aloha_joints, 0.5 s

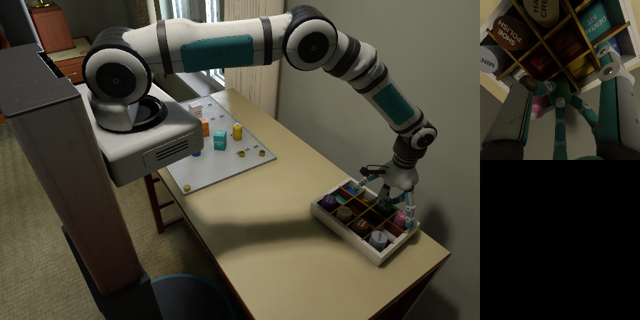R joints 31 78 55 0 47 -30, 638 -350 83, -1 0 -100, 100 -2 -1, 32, tips 0 -24 145, 90 -29 145, 15 19 146, -13 20 145, -89 -30 145. Torso joints 899. Base. Camera -123 -594 799, 48 60 -64, 78 -62 0
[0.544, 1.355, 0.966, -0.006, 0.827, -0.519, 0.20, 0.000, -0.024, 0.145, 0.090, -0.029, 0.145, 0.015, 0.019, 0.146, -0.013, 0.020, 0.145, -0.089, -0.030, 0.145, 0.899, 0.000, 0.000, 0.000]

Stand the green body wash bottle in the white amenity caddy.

[0.545, 1.372, 0.950, -0.006, 0.822, -0.519, 0.11, 0.000, -0.010, 0.138, 0.089, -0.029, 0.145, 0.006, 0.009, 0.140, -0.006, 0.010, 0.139, -0.089, -0.029, 0.145, 0.899, 0.000, 0.000, 0.000]
